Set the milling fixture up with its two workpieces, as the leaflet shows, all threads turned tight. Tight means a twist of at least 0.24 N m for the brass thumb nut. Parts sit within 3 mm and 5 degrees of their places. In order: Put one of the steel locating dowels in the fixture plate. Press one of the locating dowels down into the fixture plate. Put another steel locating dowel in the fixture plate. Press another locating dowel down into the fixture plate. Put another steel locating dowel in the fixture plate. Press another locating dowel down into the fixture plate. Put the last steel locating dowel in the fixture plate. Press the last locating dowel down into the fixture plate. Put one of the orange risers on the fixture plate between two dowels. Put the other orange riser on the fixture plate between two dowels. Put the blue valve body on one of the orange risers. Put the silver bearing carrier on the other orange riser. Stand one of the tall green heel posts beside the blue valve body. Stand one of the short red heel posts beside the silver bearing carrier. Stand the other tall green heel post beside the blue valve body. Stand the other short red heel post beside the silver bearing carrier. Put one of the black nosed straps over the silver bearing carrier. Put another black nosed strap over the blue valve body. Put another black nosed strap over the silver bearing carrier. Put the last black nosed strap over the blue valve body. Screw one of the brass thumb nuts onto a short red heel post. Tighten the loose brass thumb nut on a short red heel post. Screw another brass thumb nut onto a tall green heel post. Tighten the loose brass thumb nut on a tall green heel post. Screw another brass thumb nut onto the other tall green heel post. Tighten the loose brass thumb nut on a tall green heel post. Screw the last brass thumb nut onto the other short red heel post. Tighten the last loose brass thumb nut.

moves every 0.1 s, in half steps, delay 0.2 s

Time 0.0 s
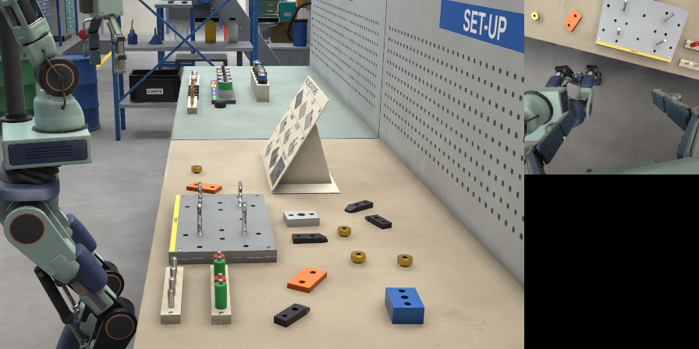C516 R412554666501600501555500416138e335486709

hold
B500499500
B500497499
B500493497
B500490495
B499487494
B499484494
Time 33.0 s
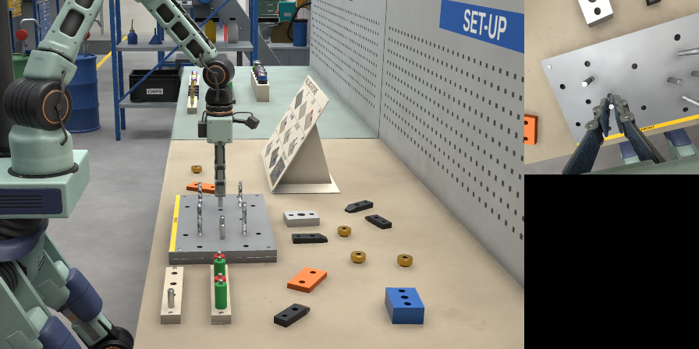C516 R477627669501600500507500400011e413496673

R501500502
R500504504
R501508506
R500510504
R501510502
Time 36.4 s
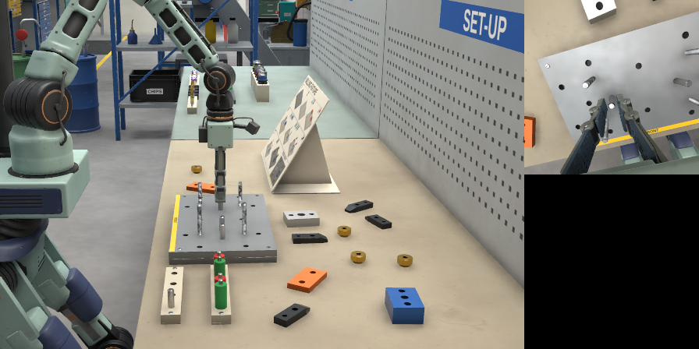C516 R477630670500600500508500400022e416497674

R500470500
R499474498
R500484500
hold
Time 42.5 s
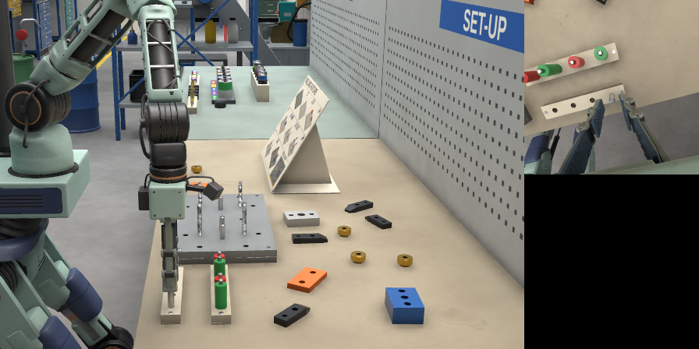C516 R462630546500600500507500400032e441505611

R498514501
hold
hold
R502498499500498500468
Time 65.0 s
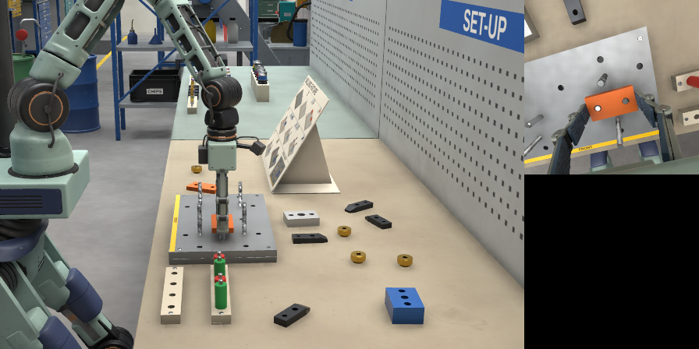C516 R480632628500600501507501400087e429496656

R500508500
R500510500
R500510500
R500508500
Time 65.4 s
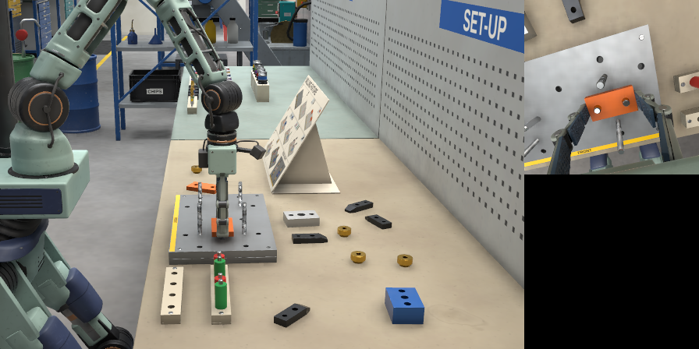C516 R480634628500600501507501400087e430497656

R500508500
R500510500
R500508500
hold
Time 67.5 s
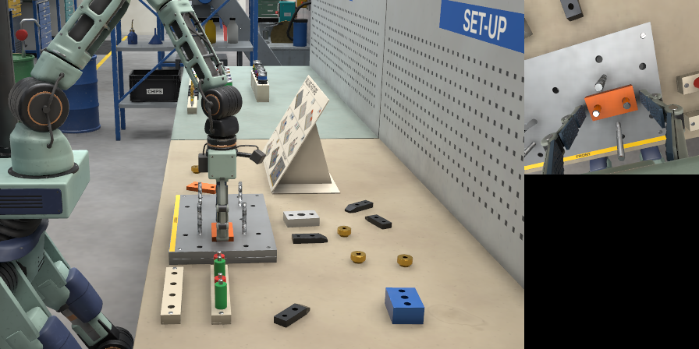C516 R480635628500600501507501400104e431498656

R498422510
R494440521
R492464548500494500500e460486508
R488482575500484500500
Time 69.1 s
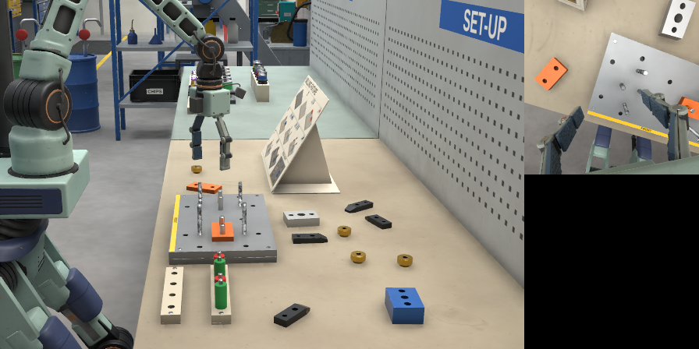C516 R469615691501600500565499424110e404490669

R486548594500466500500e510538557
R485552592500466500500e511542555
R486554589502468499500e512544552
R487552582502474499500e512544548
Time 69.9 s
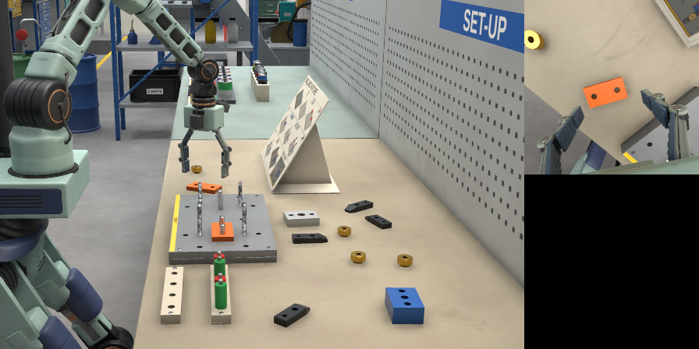C516 R463635729501600499592499460110e408507691

R501498497502500499500
hold
R500500500
hold
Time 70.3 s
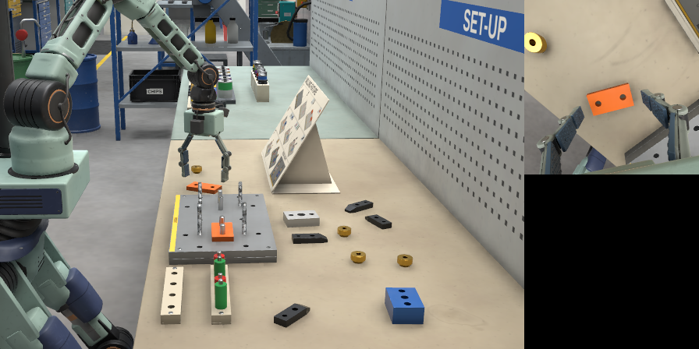C516 R462638732501600500592499461110e409509693

hold
R498514501
R496528502
R498530501
R497524499
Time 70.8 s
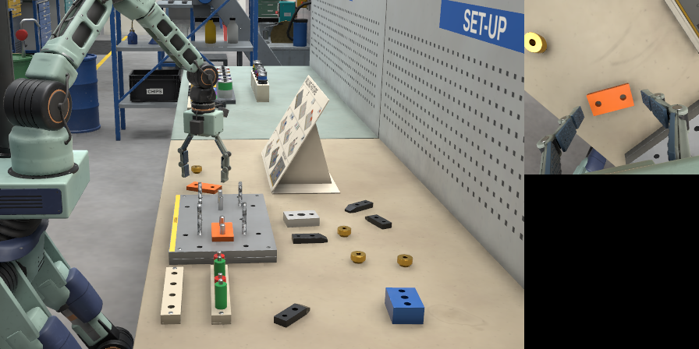C516 R462639732501600500592499461110e409510694

R498512501
R500504500
hold
R500500500501500502466
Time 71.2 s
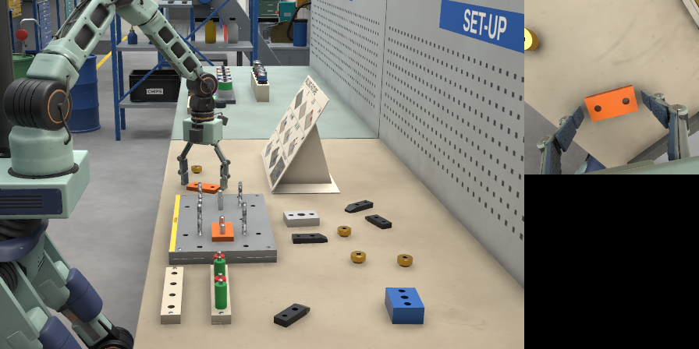C516 R462644732501600500592499461110e410512695

hold
hold
hold
hold
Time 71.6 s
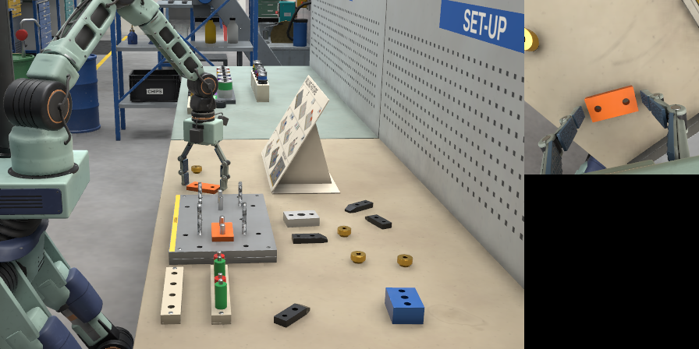C516 R462645732500600501592500461104e411512695

hold
hold
hold
hold
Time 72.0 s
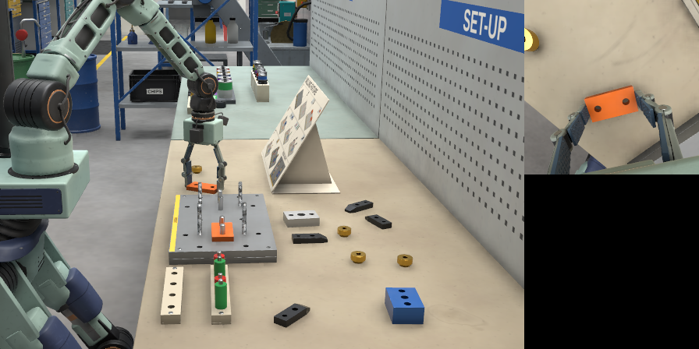C516 R462644732500600501592500461087e411512695

hold
R502476490500502500500
R504452480500506500500
R508444467500516500500
R511450455498528501500
R515456448498534501500
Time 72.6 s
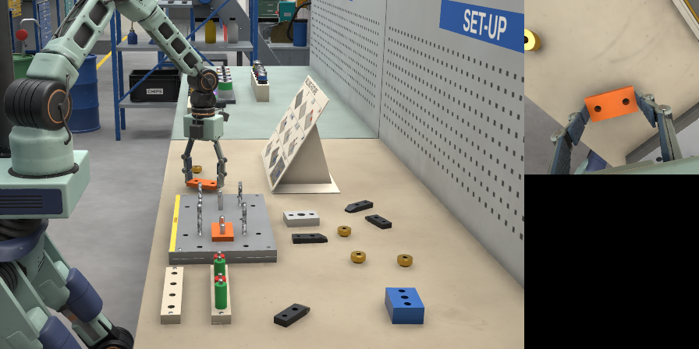C516 R462639730500600501591500459087e410509692

R514462446500534500500
R514466446500534500500
R515466444499536498500e485478478
R514466446498536501500
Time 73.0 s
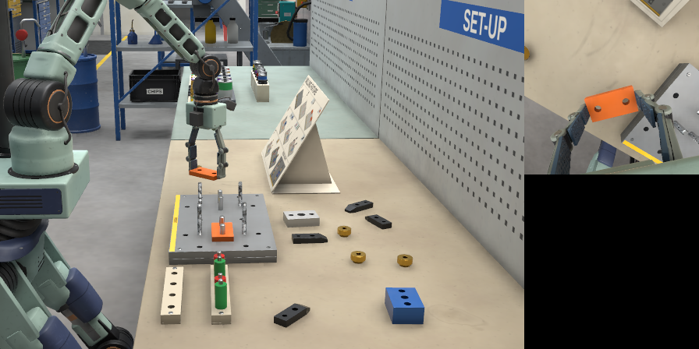C516 R465630719500600501579500439087e408502685

R513466449498534501500
R515466444500536500500
R515468444500536500500
R515472444500534500500
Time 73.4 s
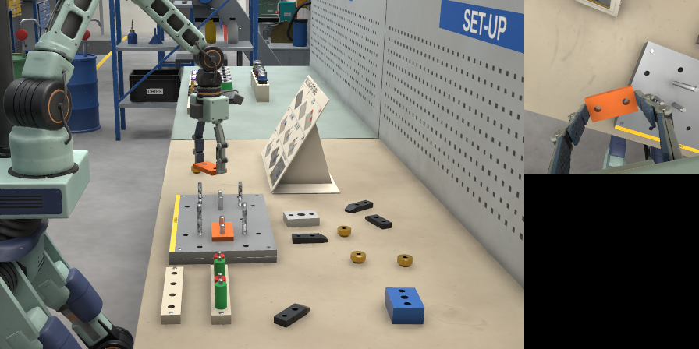C516 R468622707500600500560500420087e405497680

R515476444498534501500
R516482441497536499500
R516488437499536498500e499494489
R518498436500532500500
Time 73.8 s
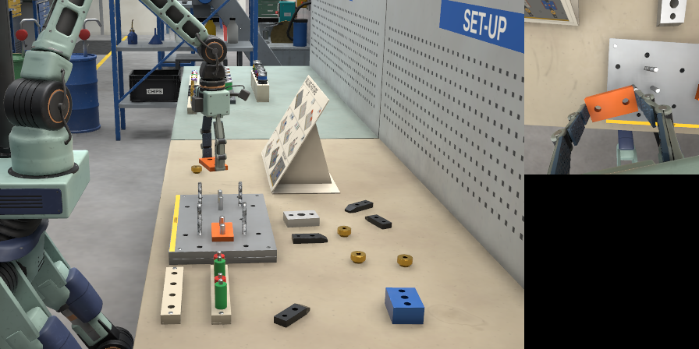C516 R471616695501600501536500407087e404493674

R518506436500530500500
R514524446498520501500
R508536465500508500500
R505548482499502498500
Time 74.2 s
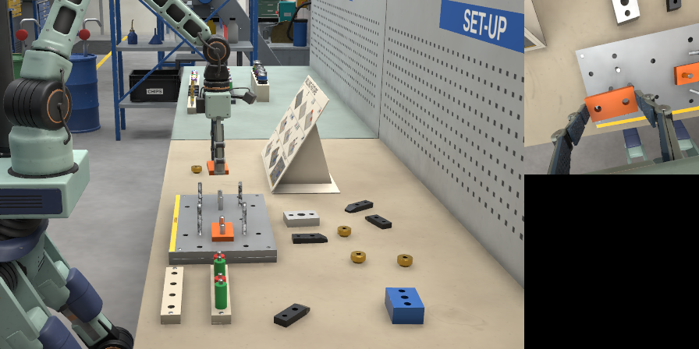C516 R475615681501600500511500401087e405492671

R502546495
R500528500
hold
R498500501
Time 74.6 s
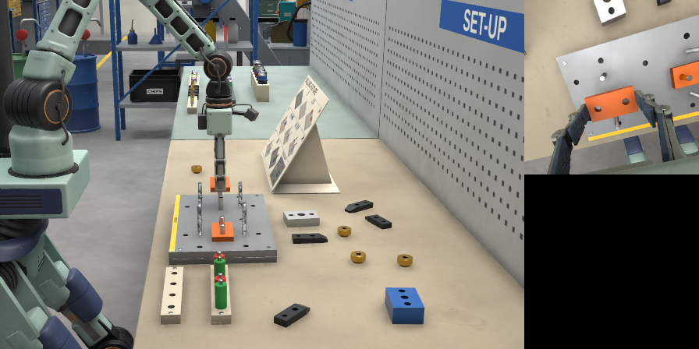C516 R477625676501600500507500400087e411495673

hold
hold
hold
R501500502501500502500
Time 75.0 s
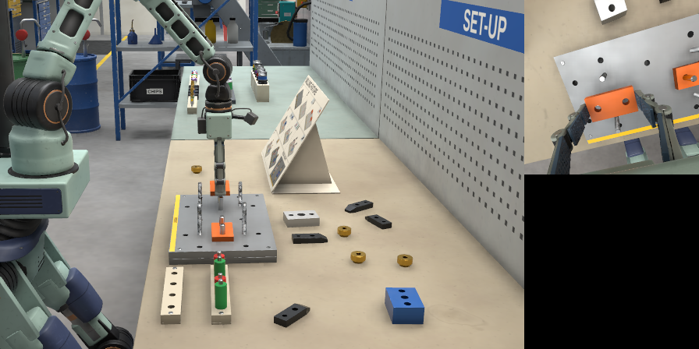C516 R476626676501600500507500400087e412495674

R502506504
R501510502501500502500
R502510499
R502508499
R501508502
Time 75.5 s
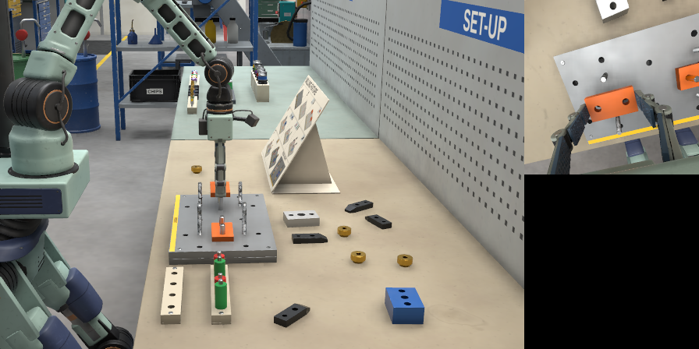C516 R477628676500600500508500400087e413496674

R498510501
R500510500
R500510500
R500510500
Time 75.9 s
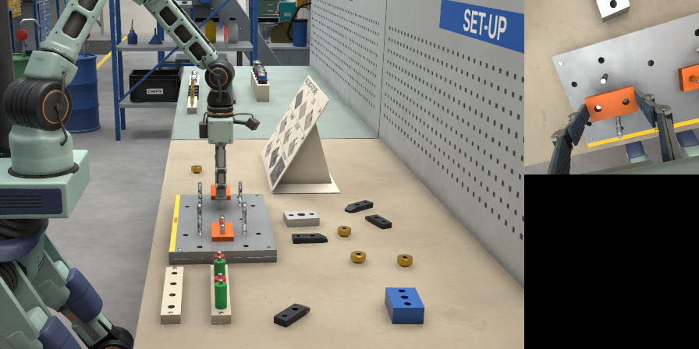C516 R477630676500600501507501400087e414497675

R499510498
R499508498
R500508500
R500510500
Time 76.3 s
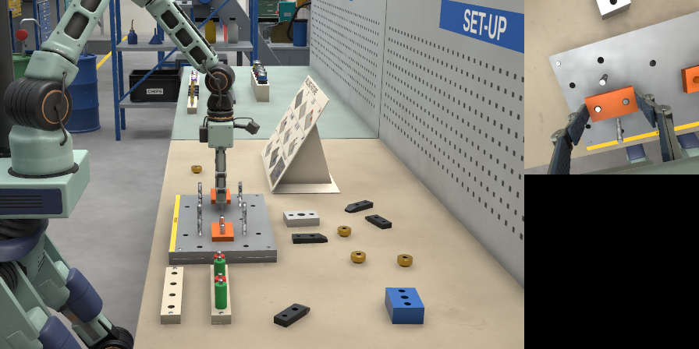C516 R477632676500600501507501400087e416498676

R500510500
R500510500
R500508500
R500508500
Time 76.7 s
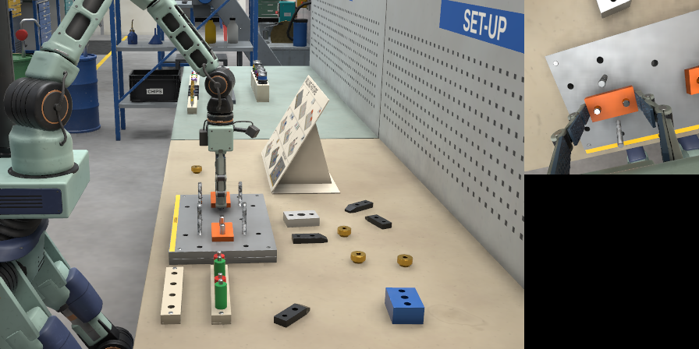C516 R477634676500600501507501400087e417499676

R500510500
R500510500
R500506500
R500504500
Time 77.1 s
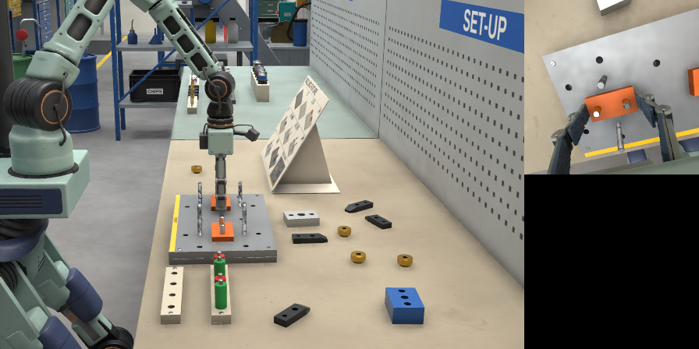C516 R477636676500600501507501400087e419500677

hold
hold
R500500500500500500500
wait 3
R500500500500500500517
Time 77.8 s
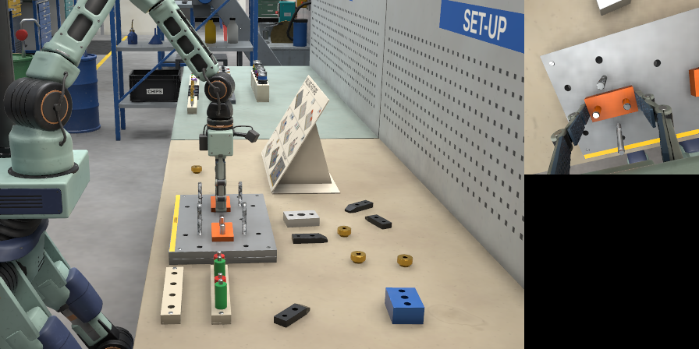C516 R477637676500600500507500400087e419501677

hold
hold
hold
hold
hold
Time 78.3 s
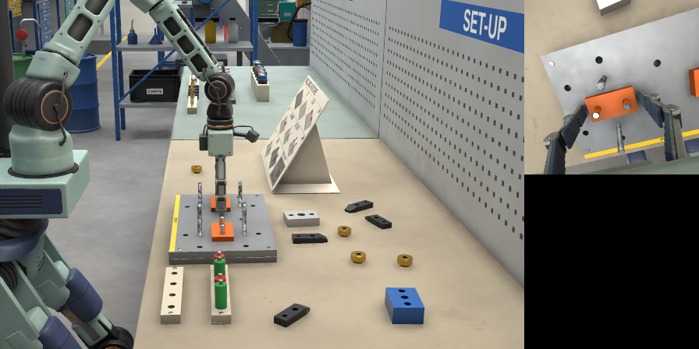C516 R477637676500600500507500400105e419501677

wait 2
R500474500501500502500
R500446500
R500420500
R500408500
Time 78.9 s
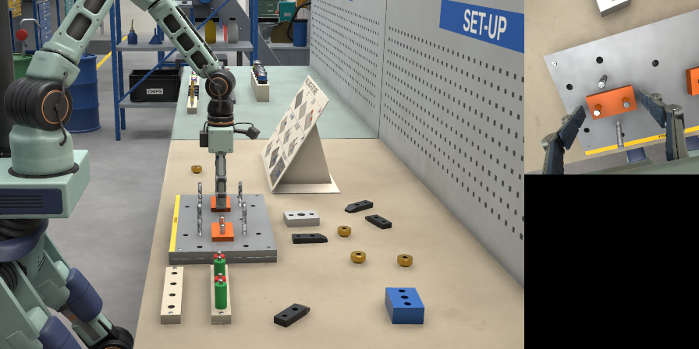C516 R477633676500600501507501400104e418500676

R502414499
R502432499
R500464500
R500488500
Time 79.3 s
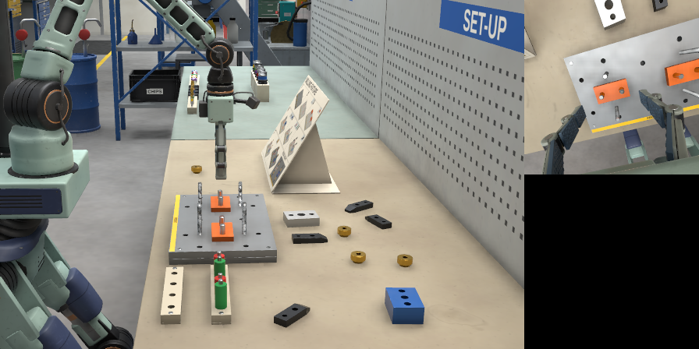C516 R477614676500600501507501400104e408491669

hold
hold
hold
hold
hold
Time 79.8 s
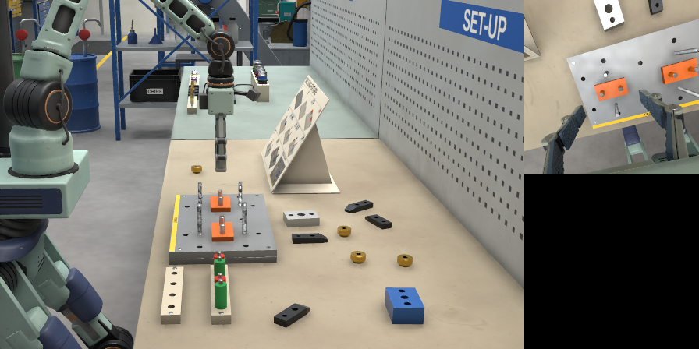C516 R477611676500600501507501400104e406490667

R501502502
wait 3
B500499500
B501496500
B502491501
B504486501
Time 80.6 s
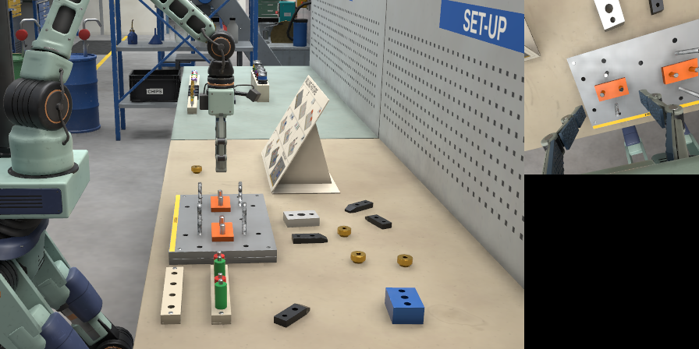C516 R477612676500600501507501400104e406490667

B505482501
B506478501
B507474502
B508470502
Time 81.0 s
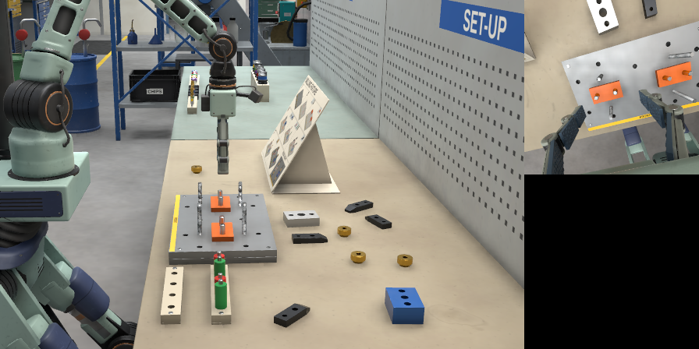C516 R479612671500600500508500400104e408490662

B508467502
B508466502
B509465503
R498500501 B510464503
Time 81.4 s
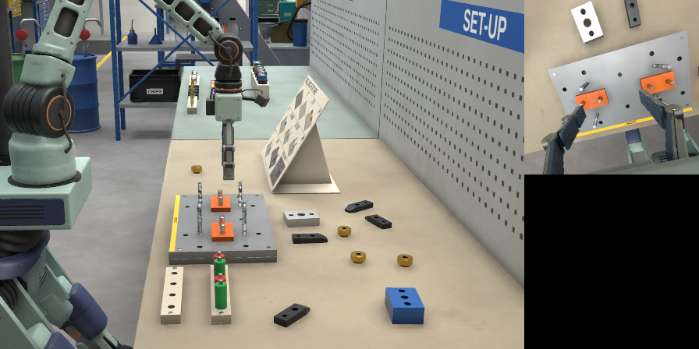C516 R483612659500600500508501400104e412490650

B510463502
B509463502
B509464502
B509466502
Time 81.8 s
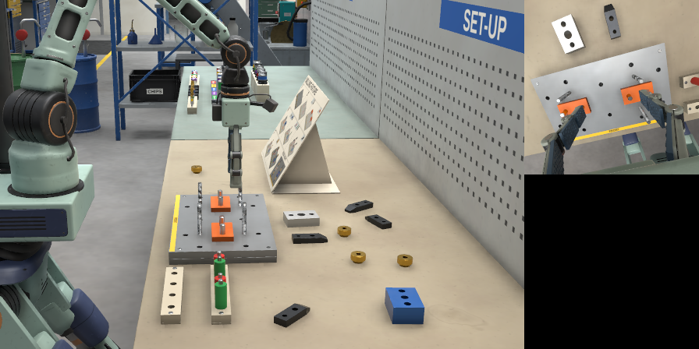C516 R487612644500600501509501400104e417490634

B509468502
B508470502
B507473502
B506478502
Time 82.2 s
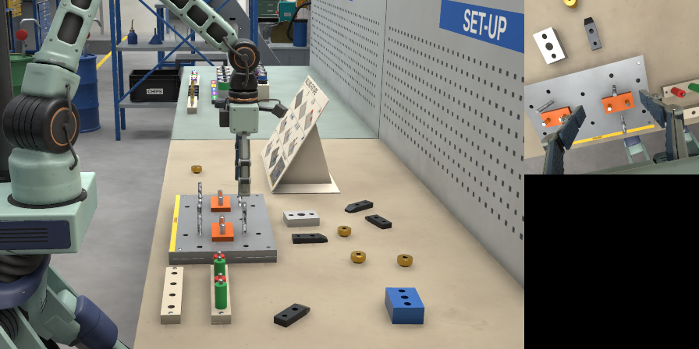C516 R492612630500600501509501400104e421490620

B505482502
B503485501
B502490500
B501495500
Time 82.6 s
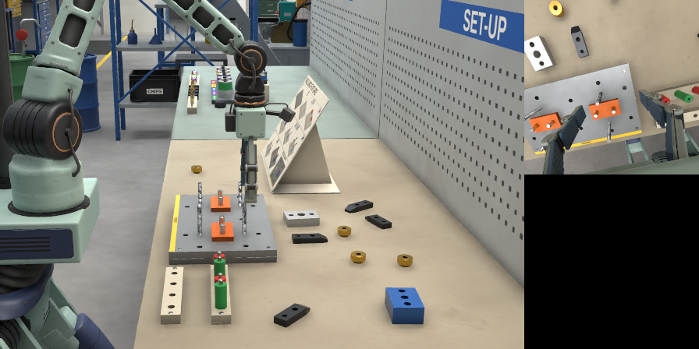C516 R495612621500600501510501401104e425490610

R501500502
hold
hold
hold
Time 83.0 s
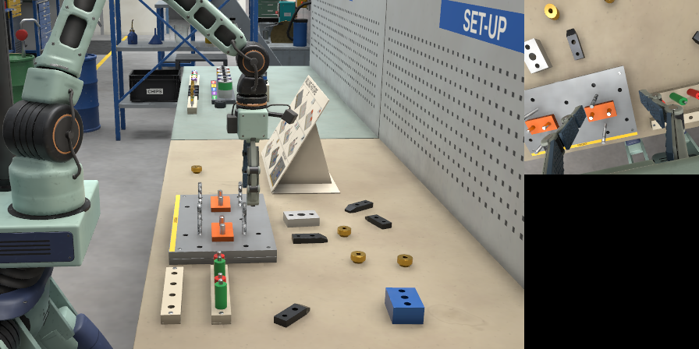C516 R496612618500600501510501401104e426490607

R514496487500500500497
R531496472
R549504454500502500500
R563512443
R571516435500502500500
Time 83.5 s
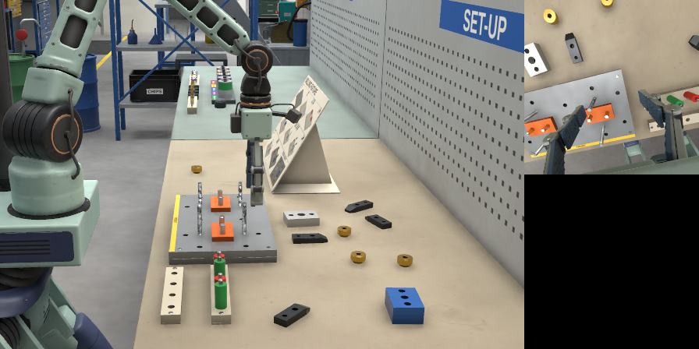C516 R499611615500600501510501401101e428491607

R574518433500504500500
R577520429
R577520429499504498500
R577520429e567542487
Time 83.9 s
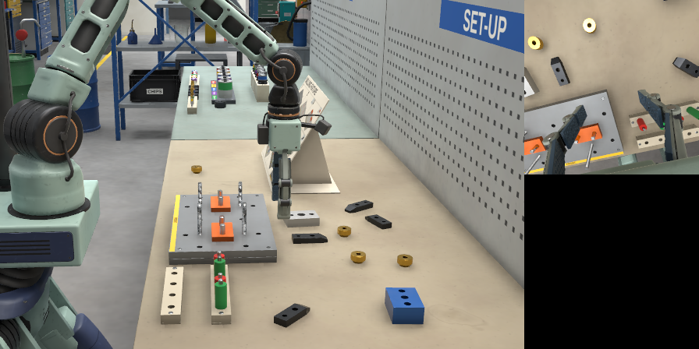C516 R514614601499600501508501400101e441496606

R575520430501504497500e567544483
R576520432
R579520428499504498500
R577520429499504498500
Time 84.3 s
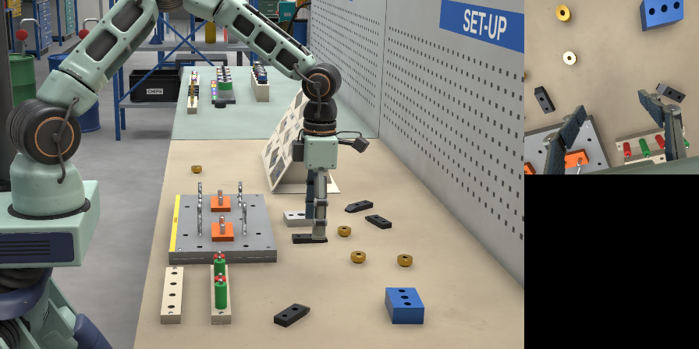C516 R531619586499600501506501400101e457505603

R577520429499504498500
R575518430
R577520429499504498500
R576522432
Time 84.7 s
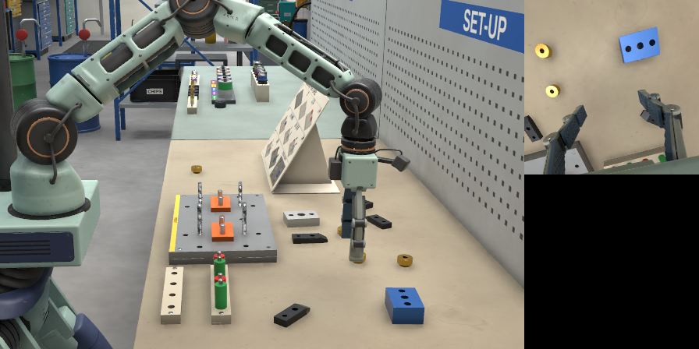C516 R547623570499600500503500400101e471517595

R568522438500502496500
R552526452500502496500
R536526469
R520518486
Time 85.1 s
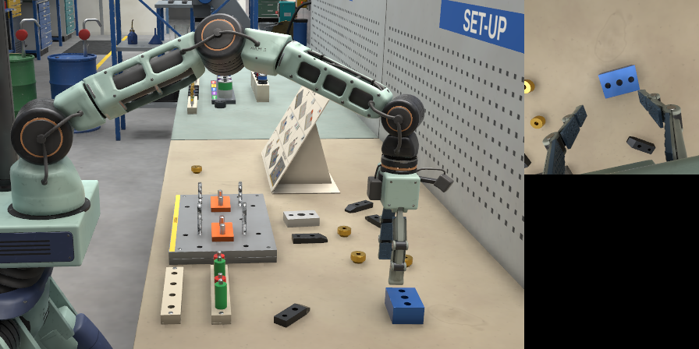C516 R563628555499600500501500400101e483533582

hold
hold
hold
hold
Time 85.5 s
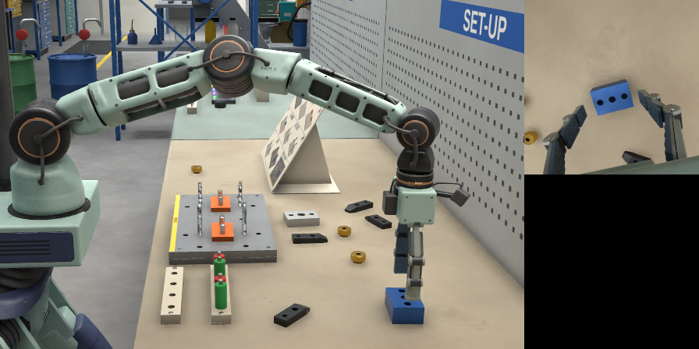C516 R568632551500600500500500400101e487540577

hold
R499522498
R499546498
R499554498e511530504
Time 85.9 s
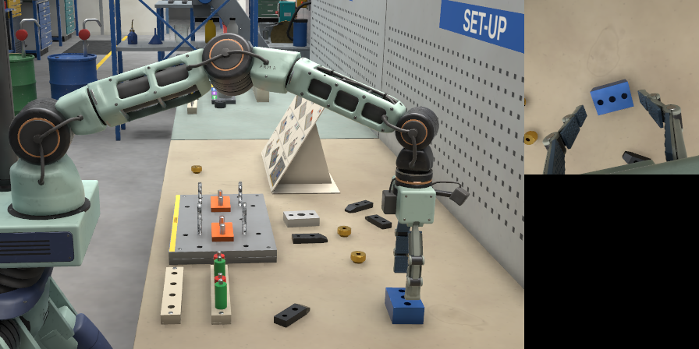C516 R568632551501600500500500400101e487539577

R500542500
R499524503
hold
hold
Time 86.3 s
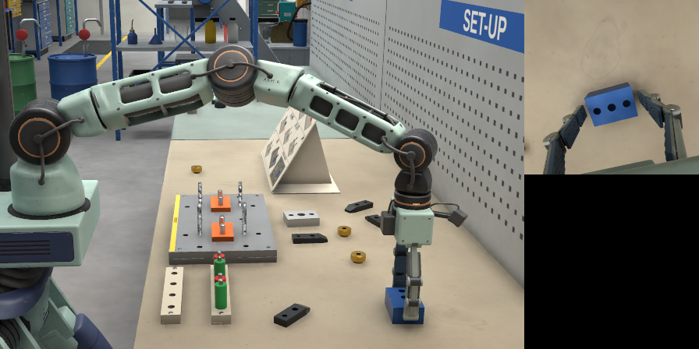C516 R568642551500600500500500400101e488544578

R500498500500500500467
hold
hold
hold
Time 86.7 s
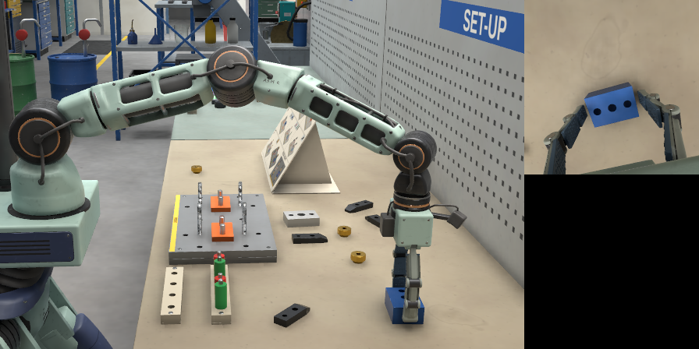C516 R568642551501600500500500400096e488545578

hold
hold
hold
hold
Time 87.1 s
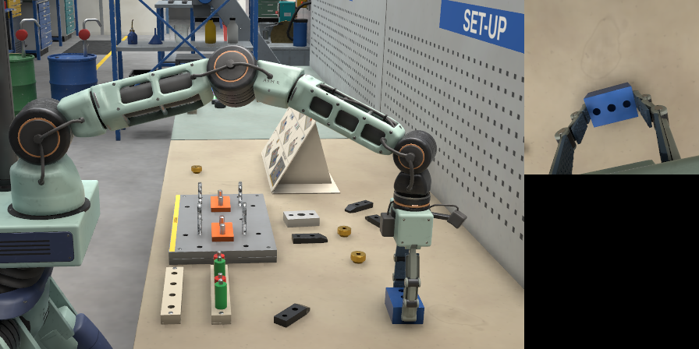C516 R568642551501600500500500400079e488545578

R492478506
R481456516
R460446537
R439454554
R427462564499498503500
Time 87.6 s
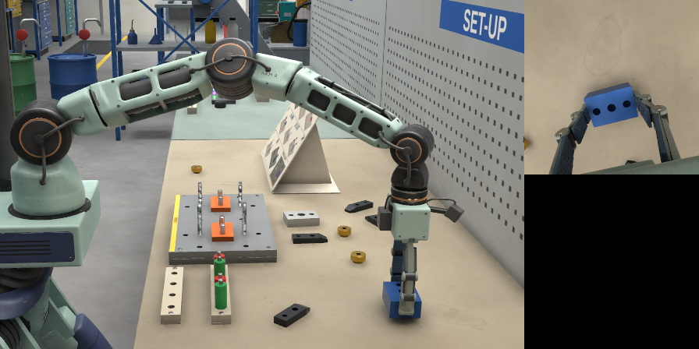C516 R566638553501600500500500400079e486540580

R420464570499496503500
R420468570e439432557
R419468571501498502500e436438551
R419468571
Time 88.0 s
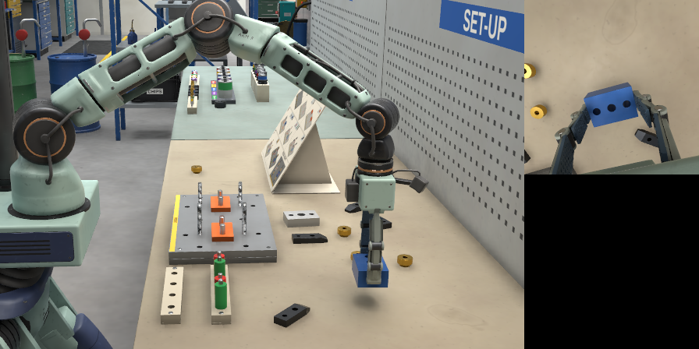C516 R551630566501600500502500400079e475522592

R421468567501498502500
R421470567
R420470570501498502500
R420468570
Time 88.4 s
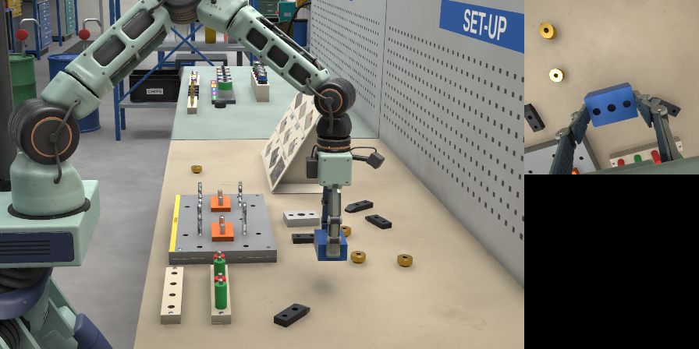C516 R534623581501600500503500400079e460508602

R420468570499498503500
R420468570e425464514
R422470569501498502500e425466510
R422472569501496502500e428468499
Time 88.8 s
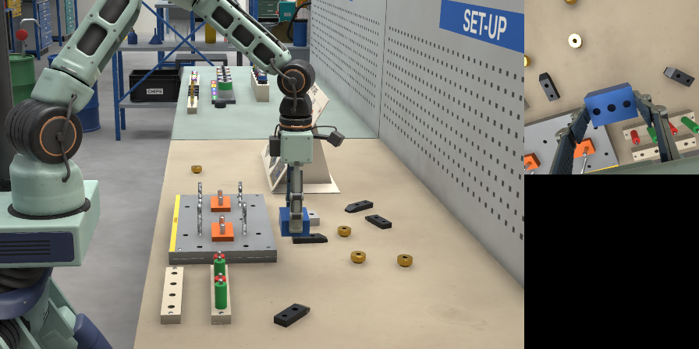C516 R516617596501600500504500400079e443497606

R420474570
R420482570500498500500
R419490571
R425500565
